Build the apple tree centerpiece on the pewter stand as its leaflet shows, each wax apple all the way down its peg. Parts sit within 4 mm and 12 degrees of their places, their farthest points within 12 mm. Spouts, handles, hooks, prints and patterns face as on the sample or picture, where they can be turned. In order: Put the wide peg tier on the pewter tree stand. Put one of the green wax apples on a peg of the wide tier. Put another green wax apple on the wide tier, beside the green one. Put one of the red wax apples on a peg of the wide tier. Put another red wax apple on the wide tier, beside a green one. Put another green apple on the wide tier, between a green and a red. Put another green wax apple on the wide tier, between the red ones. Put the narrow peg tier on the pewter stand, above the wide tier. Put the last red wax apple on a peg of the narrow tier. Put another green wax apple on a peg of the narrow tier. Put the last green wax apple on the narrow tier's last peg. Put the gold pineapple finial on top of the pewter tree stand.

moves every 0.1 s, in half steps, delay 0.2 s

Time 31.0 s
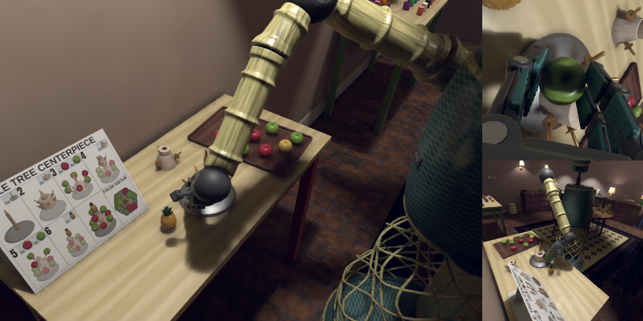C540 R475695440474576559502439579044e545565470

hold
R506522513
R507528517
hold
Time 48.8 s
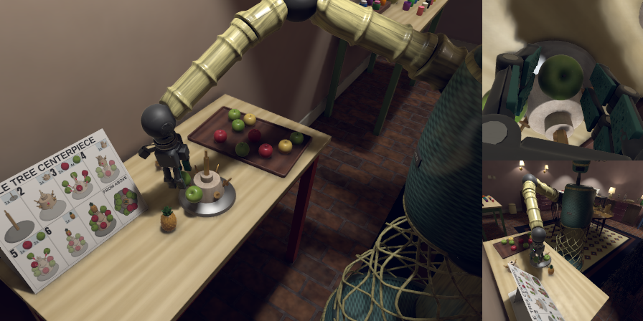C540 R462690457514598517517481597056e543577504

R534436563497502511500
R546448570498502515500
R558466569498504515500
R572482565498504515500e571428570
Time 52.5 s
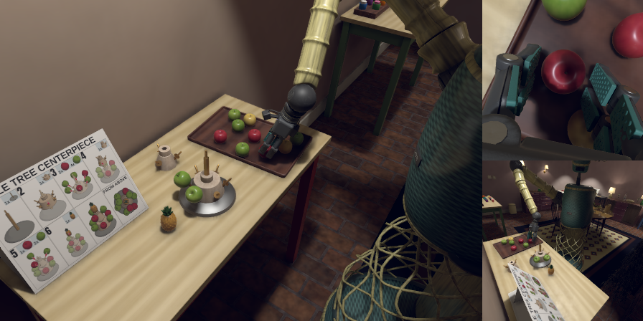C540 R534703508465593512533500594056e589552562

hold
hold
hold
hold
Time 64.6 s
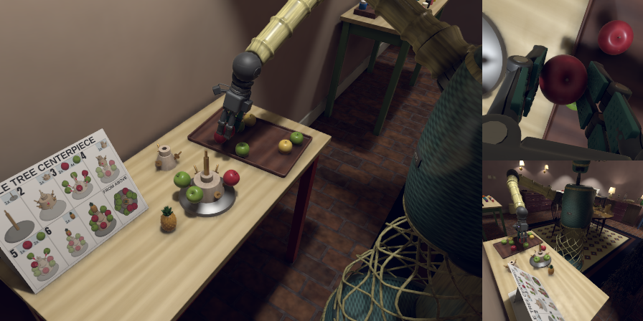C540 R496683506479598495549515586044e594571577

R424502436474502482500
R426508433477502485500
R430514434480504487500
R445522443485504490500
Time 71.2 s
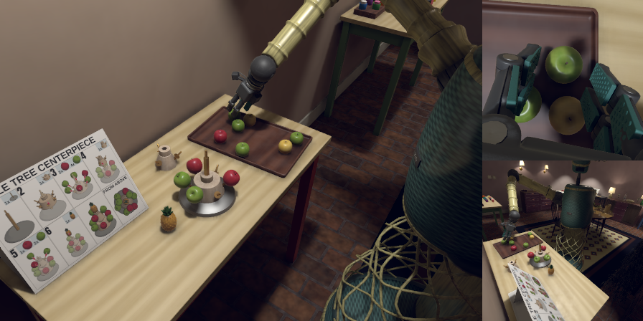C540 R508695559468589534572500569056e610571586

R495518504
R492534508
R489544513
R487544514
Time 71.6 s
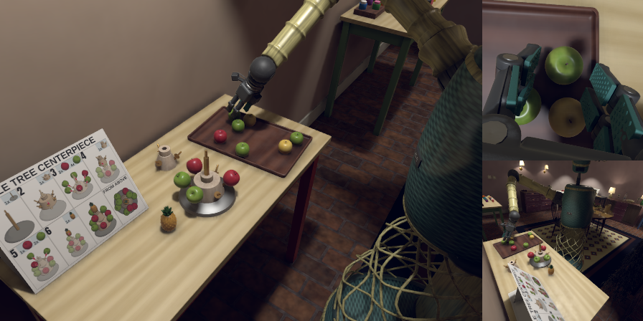C540 R508697560468589534572500569056e609571586

R489538513
R490528509
R495514505
hold
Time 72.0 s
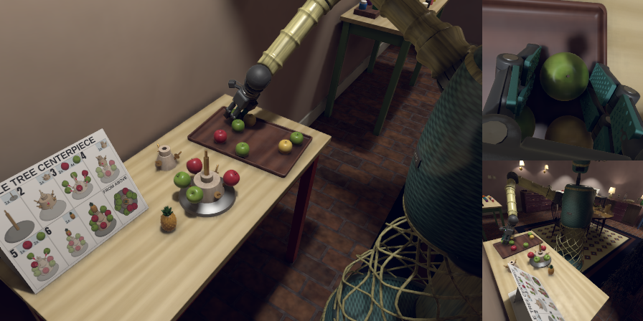C540 R505706563468589534572500569056e605576586

hold
R499502498
R499502498500500500480
hold
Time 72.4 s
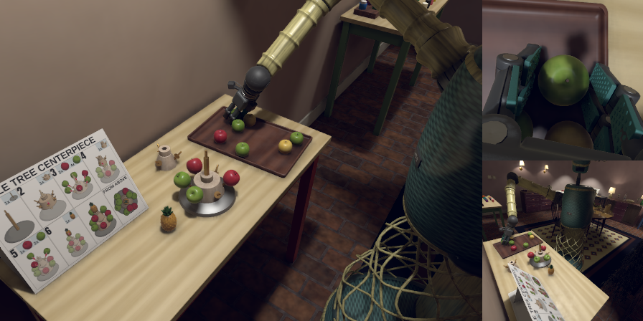C540 R505707563468588534572500569056e604577586

hold
hold
hold
R499500498
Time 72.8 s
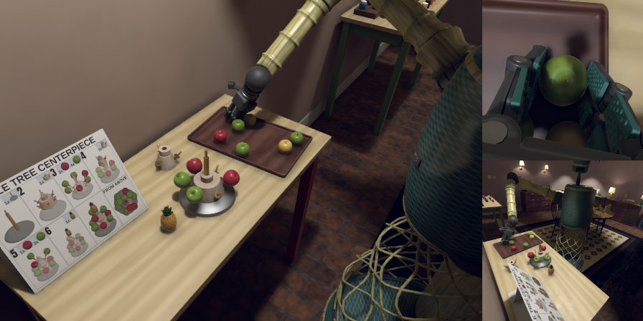C540 R505707563468589534572500569044e604577586

R499494498
R499474498
R500450494
R501428473502500501500
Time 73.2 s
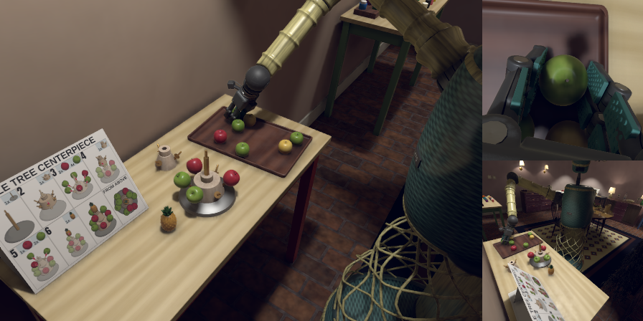C540 R505705563468589534572500569044e604577586

R500422446505498503500
R499430421509496504500
R497442407514494505500
R497456399516492506500
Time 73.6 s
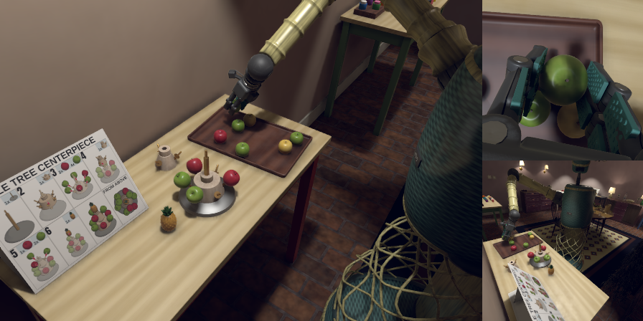C540 R504690555466587535571500570044e607569584

R498468395517490508500
R498476393517490508500
R498482393517492508500
R497486391517492508490
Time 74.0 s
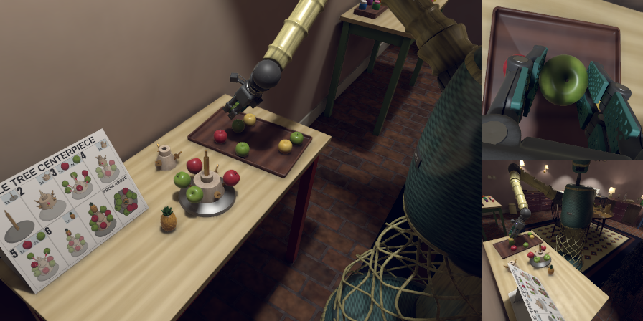C540 R504681533459580543567494574044e598560573

R497488391517490508500
R497492391517490508500
R499494390517490508500
R499496390517490508500
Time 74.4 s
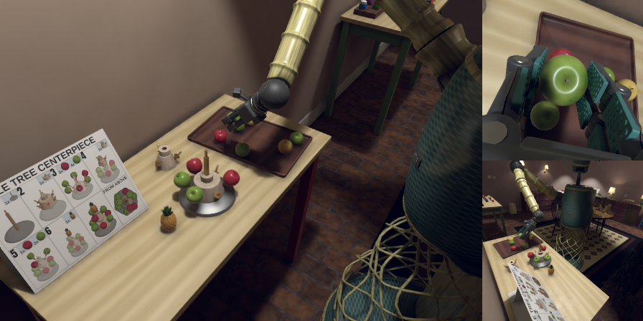C540 R503677509451572550562488578044e582554555

R497496391517492510500
R497498391517492510500
R497502391517490508500
R498506388517490508500
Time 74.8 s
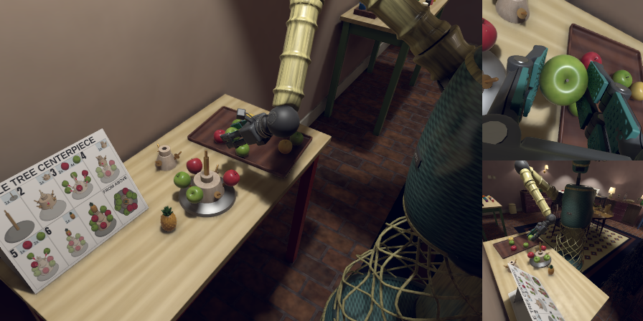C540 R503676485444561555558481579044e566553532

R499510390517490508500
R497514391517492508500e461514372
R498522393517492508500
R496532395514492506500
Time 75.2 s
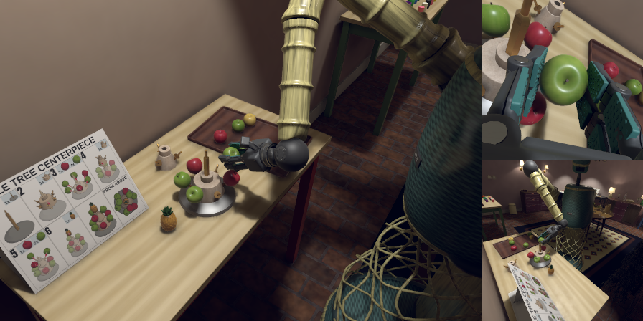C540 R502677460436551558553474581044e554555506

R493542407510494506500
R484544440505496503500
R478540473
R486524494500498500500
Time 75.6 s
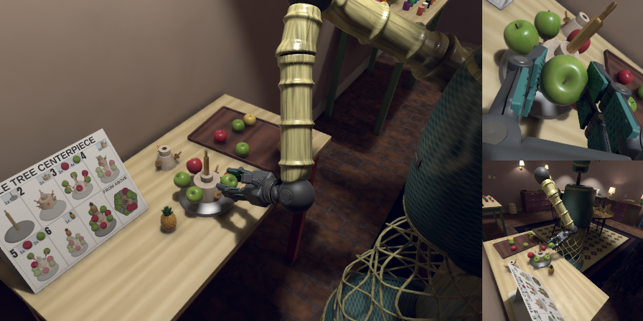C540 R500684439432542560551469580044e545564480

R496510499
hold
hold
R500510508
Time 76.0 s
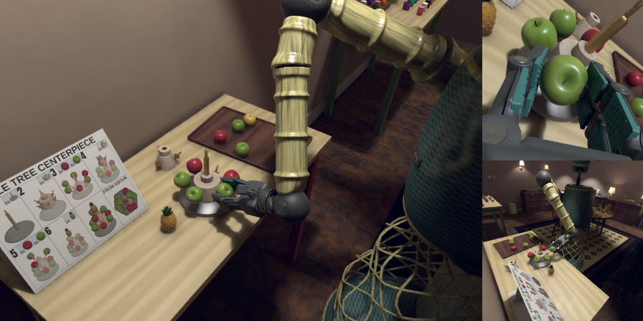C540 R498689437431542559550468580044e543569475

R498520515
R494524516
R491522513
R491522513
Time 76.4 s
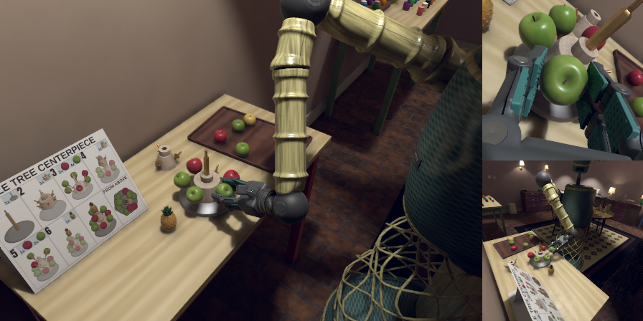C540 R497691439431542559550468580044e543571476

R492522515
R490524515
R490524515
R494516510
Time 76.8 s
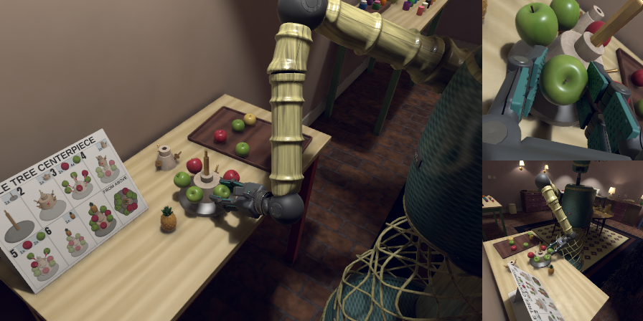C540 R495695442431541559550468580044e541574477

hold
hold
R496514507
R494516510
hold
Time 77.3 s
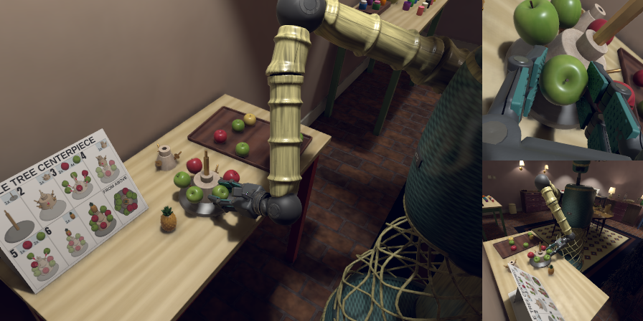C540 R495696443431541560550468580044e541575477

hold
R498510507
R499504504e504488501
R501504502
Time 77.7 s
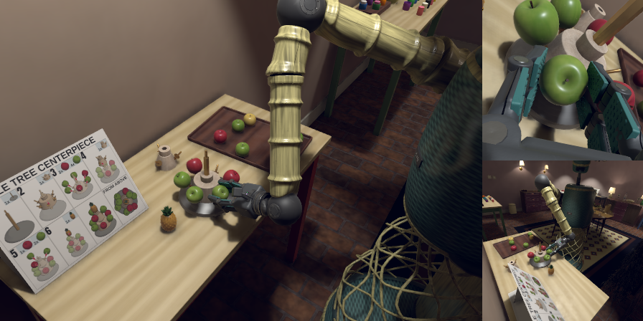C540 R495696443431541560550468580044e541575477

hold
hold
R501504502499500498512
hold
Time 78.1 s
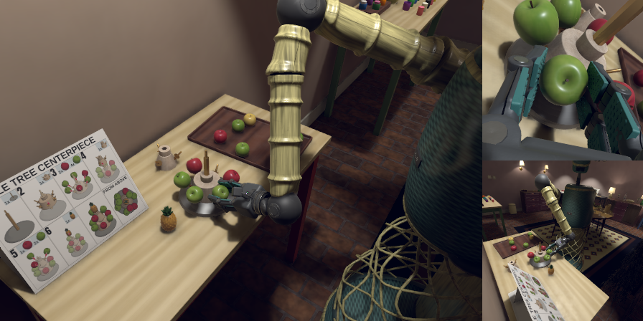C540 R495696443431541559550468580044e541575477

hold
R500502500
R502500499
R503500497
R512492491
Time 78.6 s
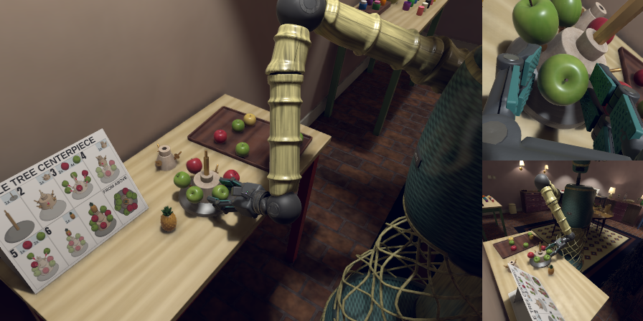C540 R495697443431542559550468581056e541575478

R526480482
R545470492498496499500
R565466519495488491500
R570468551492480486500
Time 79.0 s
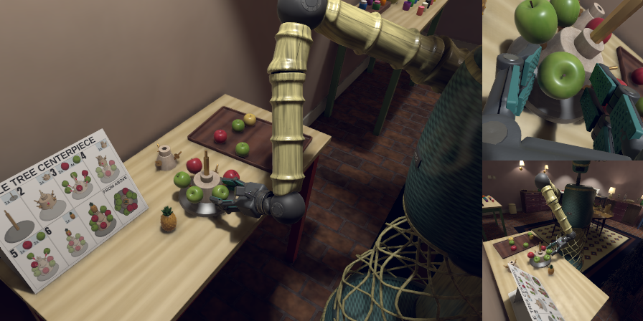C540 R498694441431542559550468581056e542573477

R560476569488476480500
R550484576488474478500e553432626
R541490580488472478500e562438636
R533492584487472477500e574444650
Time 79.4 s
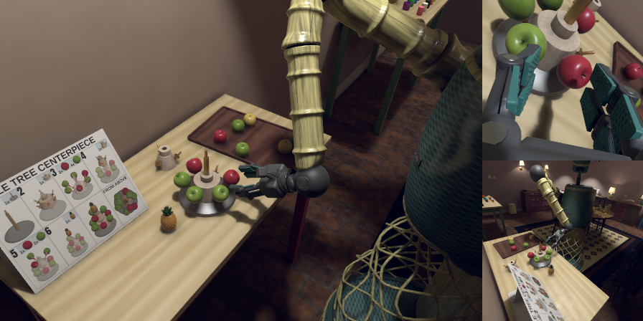C540 R512687450429552547535469588056e548560493

R529494590487472477500e588452656
R525496591488472478500e601458655
R522496589488472478500e613462647
R517496586487472477500e623464632
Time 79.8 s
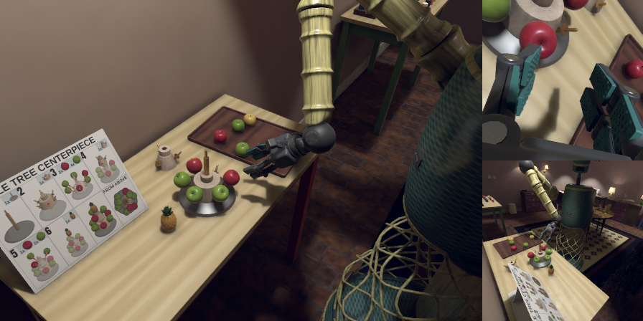C540 R519685468431567526510474596056e563550523

R514498588487470477500e625464609
R508502589486472479500e614460577
R500506589488472478500e590452533
R486512587490472478500
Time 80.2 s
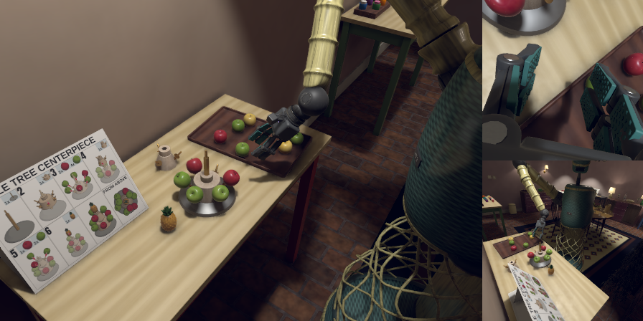C540 R523684488439579504485484598056e588544552

R473522584490476478500
R471534568491482484500
R474546540
R486544516499498496500
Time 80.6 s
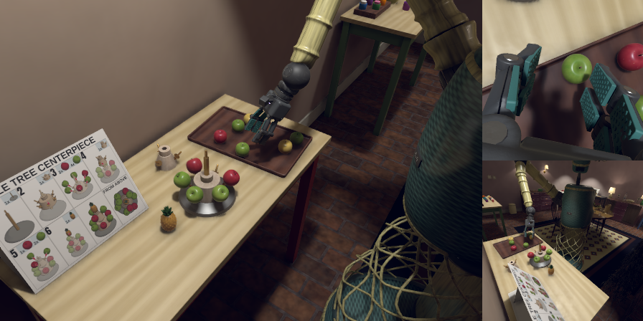C540 R521686507453587485464497593056e600536555

R495524504
hold
hold
hold
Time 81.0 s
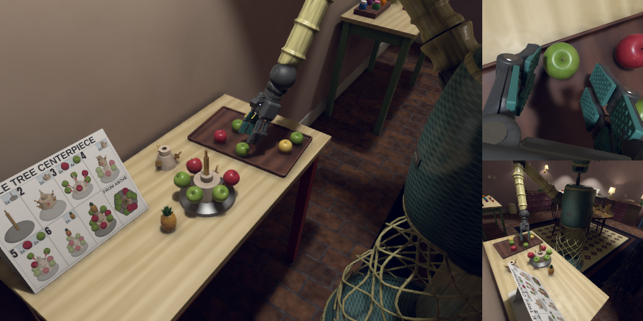C540 R517694514458589480460501591056e595540555

hold
R493518496
R487534491501498502500
R483544490
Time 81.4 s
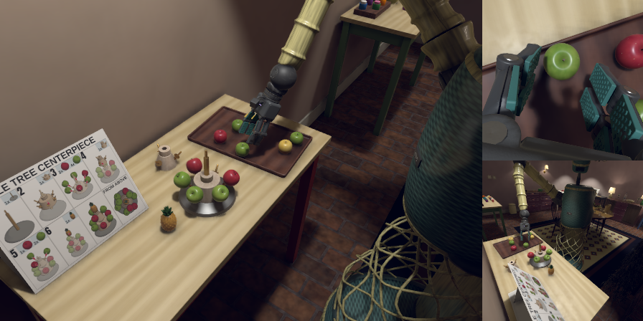C540 R517694513458589481460501592056e595540555

R481546491
R483540490
R487530491
R495516495
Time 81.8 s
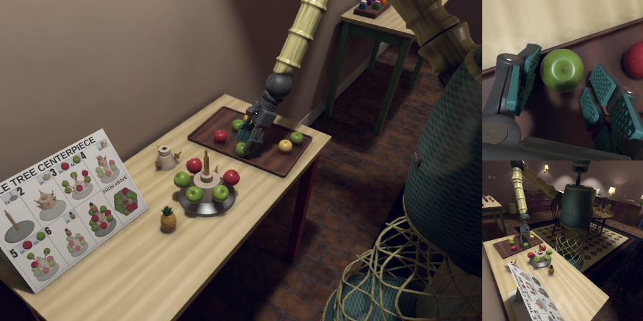C540 R514702511457588481459500591056e589549559

hold
hold
hold
R499502498502500499480
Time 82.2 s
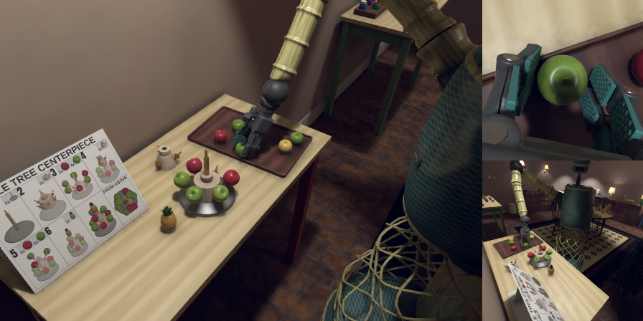C540 R512706510457588481459500591056e587553560

hold
hold
hold
hold
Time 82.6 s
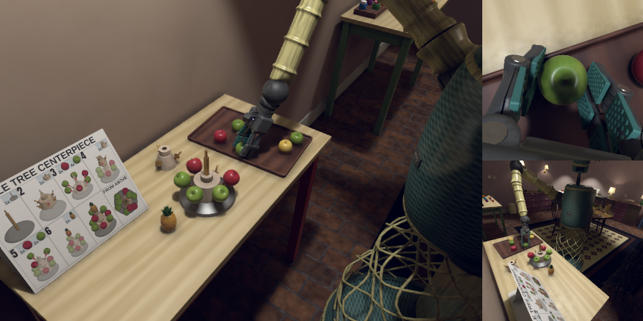C540 R512706510457589481459499591046e586553559

hold
R500496500
R500476500
R501456498498502501500
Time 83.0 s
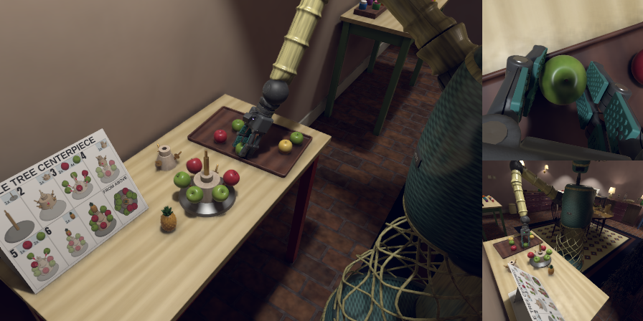C540 R512706510457588481459499591044e586553559

R497442490492508500500
R493440483484516500500
R490450478478522502500
R487464475474524503500
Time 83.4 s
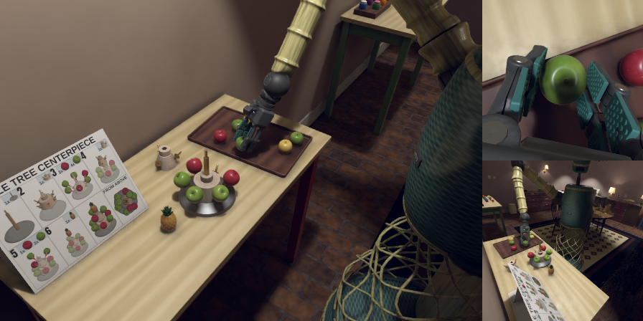C540 R512697510456588480462502592044e590546557

R484472473474524503500
R483476467474524503500
R482478464474524503500
R482482464472524504500
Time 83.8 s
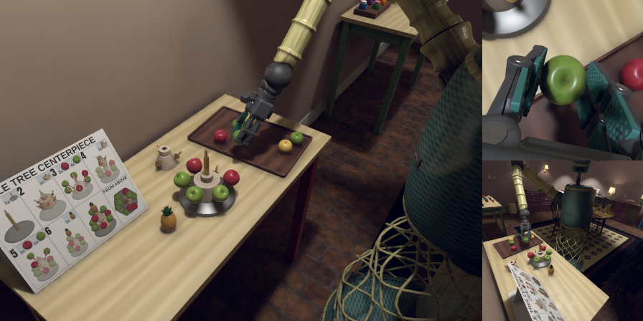C540 R509688504451583473478519596044e598547564

R481490462472524504500e522582566
R481496462472524504500
R481500460474524503500
R481504460474524505500
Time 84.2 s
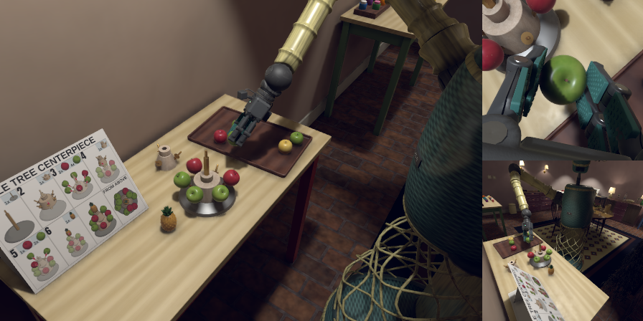C540 R505683496444576467496537593044e603562578

R479508462474524505500
R476514465474522505500
R472522466480516503500
R475528470486510504500
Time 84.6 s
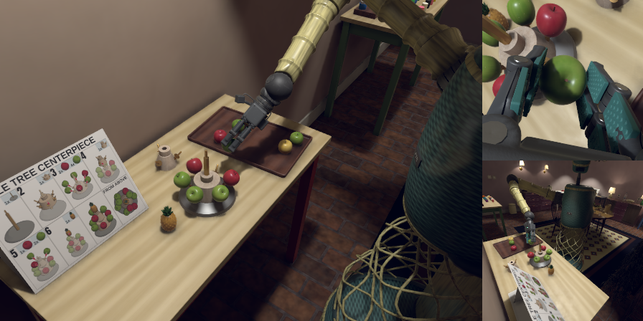C540 R500684488436568464512554583044e603585588

R484520479494506502500
hold
hold
hold
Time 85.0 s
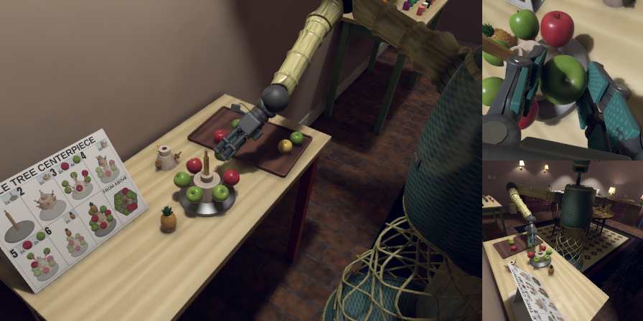C540 R495688482432563464518563576044e599600590

hold
hold
R501504498
hold
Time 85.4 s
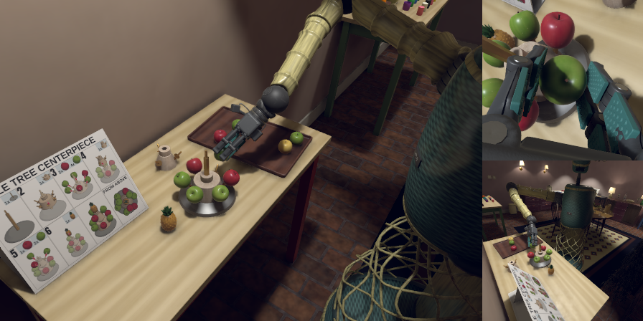C540 R495688482432563464518563576044e599600590

hold
hold
R495508495498500501500
R491516490
R491520488
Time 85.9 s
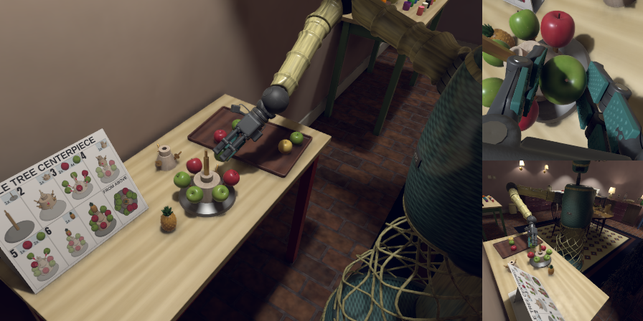C540 R495689482432563464518563576044e599600590

R492520486
R494520485
R494520485
R493522483
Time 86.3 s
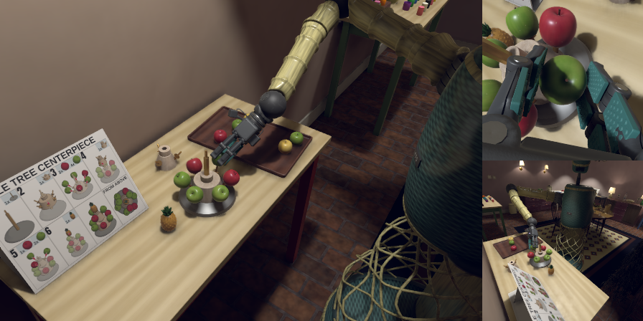C540 R493692480432563463518564575044e596604588

R494522485
R495516491
hold
hold
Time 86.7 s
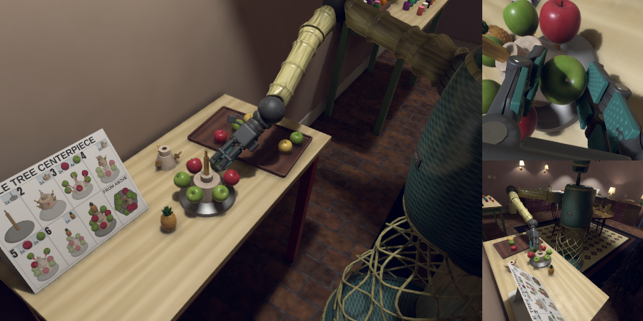C540 R492696477431563463518564575044e593607587

R498512494
R496514493
hold
hold
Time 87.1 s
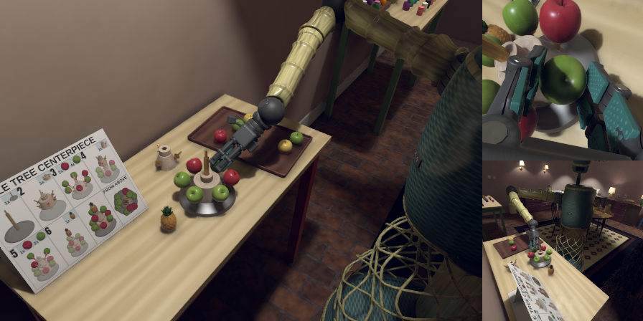C540 R492696477431563464518563575044e593607587

R499510496
R499504498
R500504500
hold
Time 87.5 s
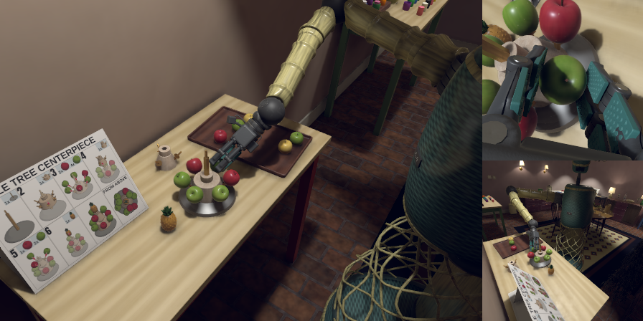C540 R492696477431563463518564575044e593608587

hold
R499504498500500500512
hold
hold
hold
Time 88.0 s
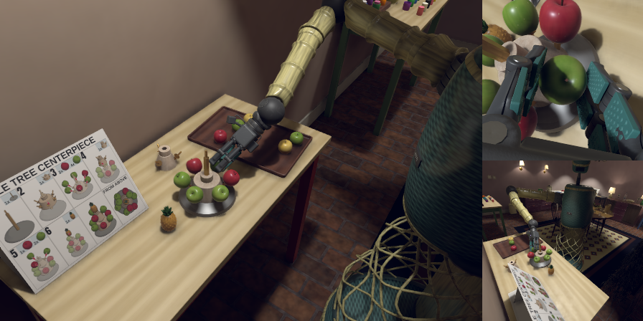C540 R492696477431563463518564575050e593607587

R500500500
R502498501
R508490508
R515476517
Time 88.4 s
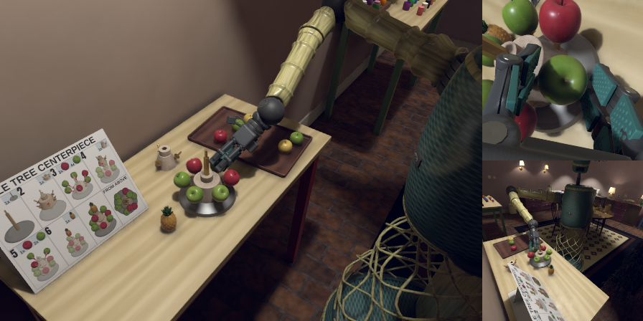C540 R492696477431563463518564575056e593607587

R499460525508500498500e518444503
R467450532519500493500e495418483
R438452530528498488500e466390453
R424460525534498487500
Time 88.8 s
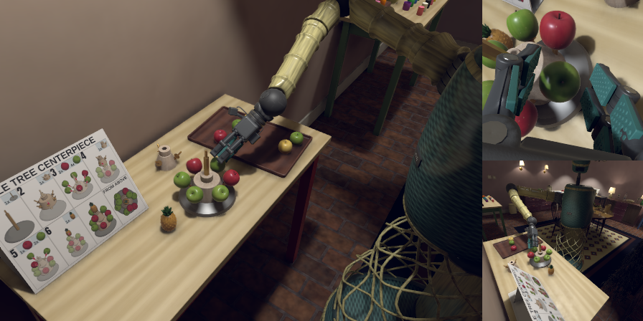C540 R492689482432565466519560577056e597602588

R419464522536500488500
R417468523538502487500
R418478525538502486500
R414484526538502486500
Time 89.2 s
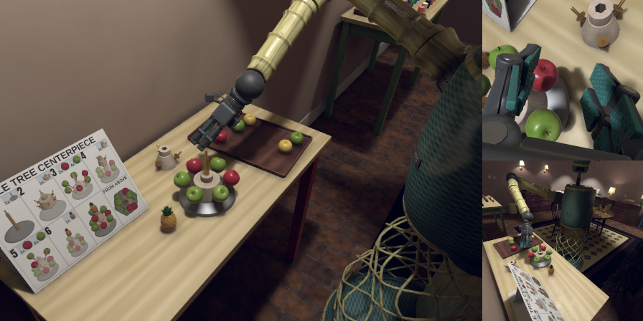C540 R476680488439577482522539590056e586578574

R409494525536500488500
R409504525534500489500
R423518523528502490500
R448534514517502495500
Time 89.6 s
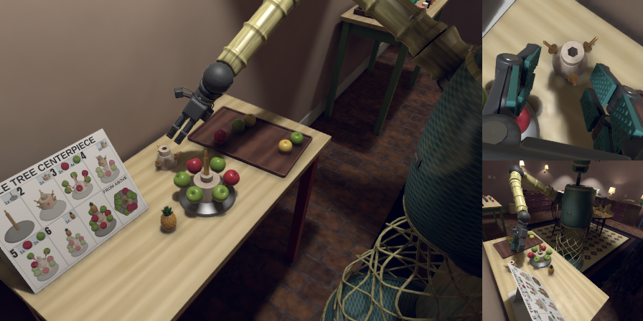C540 R457677494447585503525511596056e572563552

R473534507
R490518503502500501500
hold
hold
